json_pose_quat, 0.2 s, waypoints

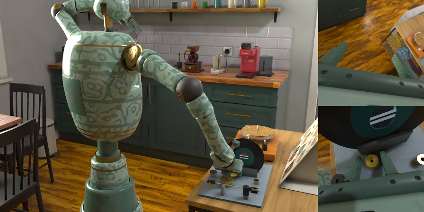R 288 -550 28, 67 27 -69, 39 -92 1, 45. L 410 319 582, 66 -16 -73, -24 -97 0, 110. Base. Camera -807 -1450 724, 59 76 -28, 79 -62 -1
{"right": {"position": [0.288, -0.550, 0.028], "rotation": [0.072, -0.900, -0.185, -0.388], "gripper": 0.045}, "left": {"position": [0.410, 0.319, 0.582], "rotation": [0.042, 0.924, -0.113, 0.362], "gripper": 0.110}, "base": [0.000, 0.000, 0.000]}

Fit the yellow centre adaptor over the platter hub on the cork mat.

{"right": {"position": [0.288, -0.550, 0.026], "rotation": [0.072, -0.900, -0.184, -0.387]}, "left": {"position": [0.410, 0.320, 0.582]}}
